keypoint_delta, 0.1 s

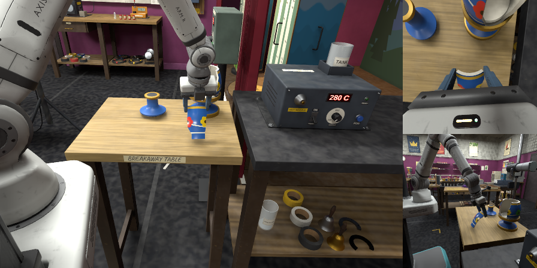R -3 367 781, -3 93 36, 99 -3 16, 64. Camera 465, 2 52 86, 100 -4 0

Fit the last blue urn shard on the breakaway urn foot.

R499496501507502494498502492
